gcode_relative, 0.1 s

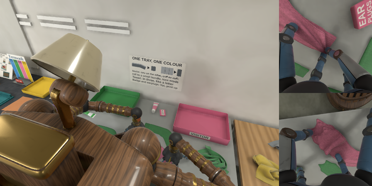R 407 -351 821, 0 1 -100, 79 62 0, 111, tips 0 -65 179, 146 0 157, 0 65 179, -144 0 159. L 524 -55 835, -1 0 -100, -98 19 1, 0, tips 0 12 183, 116 0 177, 0 -7 182, -116 0 177. Base. Camera -244 -368 1908, 75 28 -60, 35 -94 -1

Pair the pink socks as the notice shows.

T1 G91 G1 X0.0 Y0.0 Z0.0 A0.0 B0.0 C0.0 S108.6
T2 G91 G1 X1.4 Y0.1 Z-2.0
